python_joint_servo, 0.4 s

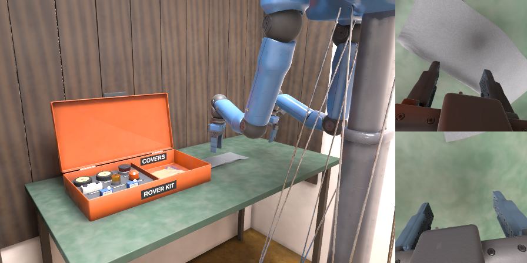R joints -1 -5 119 0 -100 -89, 445 -209 112, 24 0 -97, 97 0 24, 94. L joints -20 16 89 -2 -103 47, 511 67 82, 4 2 -100, 46 -89 0, 64. Torso joints 735. Base. Camera -462 990 492, 75 -62 -24, -64 -77 1
right.servo_j([-0.022, -0.084, 2.070, -0.004, -1.744, -1.551])
right.gripper.move(0.094)
left.servo_j([-0.351, 0.272, 1.557, -0.037, -1.802, 0.819])
left.gripper.move(0.064)
torso.move(0.735)
base.move(0.000, 0.000, 0.000)

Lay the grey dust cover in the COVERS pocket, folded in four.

left.servo_j([-0.376, 0.322, 1.471, -0.026, -1.767, 0.583])
